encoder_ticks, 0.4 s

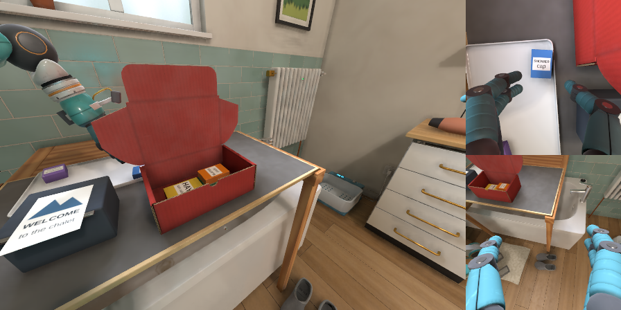R joints 22 62 19 94 100 -84 44, 483 -398 235, 45 63 -63, 81 -58 0, 126, tips 0 -75 146, 12 74 147, -12 74 147. L joints 52 61 -31 82 83 -80 53, 549 324 101, 17 -31 -94, -86 -52 1, 65, tips 0 42 145, 12 -40 147, -12 -40 147. Torso joints 470. Base. Head 4 27. Camera 199 6 280, 89 6 -46, 7 -100 0
2294,2750,2262,3121,3182,1097,2548,126,0,-75,146,12,74,147,-12,74,147,2636,2746,1692,2987,2988,1140,2654,65,0,42,145,12,-40,147,-12,-40,147,470,0,0,2048,2092,2358

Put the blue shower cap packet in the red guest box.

2294,2749,2262,3119,3182,1097,2547,126,0,-75,146,12,74,147,-12,74,147,2679,2717,1660,2955,2953,1117,2668,66,0,42,145,12,-41,147,-12,-41,147,470,0,0,2048,2092,2359
